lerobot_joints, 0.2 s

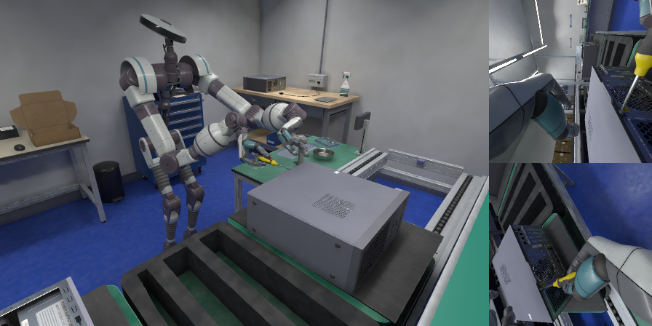R joints 47 -3 -25 105 -21 -89 172, 818 -33 1013, 97 17 -17, -6 -51 -86, 7, tips 22 38 153, 24 75 155, 9 56 78. L joints 79 13 -37 64 -96 40 81, 1012 -58 1109, 83 -30 -48, 15 93 -32, 24, tips 21 -27 153, 22 -89 155, 9 -54 93. Torso joints 495. Base. Camera 1519 -888 1496, -63 66 -41, 72 69 -1
{"right_j1.pos": 46.6, "right_j2.pos": -3.0, "right_j3.pos": -24.7, "right_j4.pos": 105.4, "right_j5.pos": -20.7, "right_j6.pos": -89.4, "right_j7.pos": 172.2, "right_grip.pos": 6, "right_thumb_x.pos": 21.9, "right_thumb_y.pos": 37.9, "right_thumb_z.pos": 152.7, "right_index_x.pos": 24.3, "right_index_y.pos": 74.6, "right_index_z.pos": 154.6, "right_middle_x.pos": 9.1, "right_middle_y.pos": 56.4, "right_middle_z.pos": 78.3, "left_j1.pos": 79.1, "left_j2.pos": 12.8, "left_j3.pos": -37.0, "left_j4.pos": 64.4, "left_j5.pos": -95.8, "left_j6.pos": 40.0, "left_j7.pos": 81.3, "left_grip.pos": 20, "left_thumb_x.pos": 21.3, "left_thumb_y.pos": -27.3, "left_thumb_z.pos": 153.3, "left_index_x.pos": 22.0, "left_index_y.pos": -88.8, "left_index_z.pos": 154.7, "left_middle_x.pos": 8.7, "left_middle_y.pos": -54.4, "left_middle_z.pos": 92.9, "t1.pos": 495.0, "forward.pos": 0.0, "left.pos": 0.0, "turn_left.pos": 0.0}

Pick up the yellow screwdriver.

{"right_j1.pos": 46.8, "right_j2.pos": -3.1, "right_j3.pos": -24.6, "right_j4.pos": 105.0, "right_j5.pos": -20.7, "right_j6.pos": -89.4, "right_j7.pos": 172.3, "right_grip.pos": 0, "right_thumb_x.pos": 26.7, "right_thumb_y.pos": 63.9, "right_thumb_z.pos": 143.7, "right_index_x.pos": 28.3, "right_index_y.pos": 50.6, "right_index_z.pos": 145.6, "right_middle_x.pos": 9.1, "right_middle_y.pos": 56.1, "right_middle_z.pos": 78.8, "left_j1.pos": 79.1, "left_j2.pos": 12.7, "left_j3.pos": -37.0, "left_j4.pos": 64.2, "left_j5.pos": -95.7, "left_j6.pos": 40.0, "left_j7.pos": 81.2, "left_grip.pos": 20, "left_thumb_x.pos": 21.5, "left_thumb_y.pos": -27.6, "left_thumb_z.pos": 153.4, "left_index_x.pos": 21.8, "left_index_y.pos": -88.7, "left_index_z.pos": 154.7, "left_middle_x.pos": 8.6, "left_middle_y.pos": -54.0, "left_middle_z.pos": 92.7, "t1.pos": 495.0, "forward.pos": -0.1, "left.pos": 0.0, "turn_left.pos": 0.0}
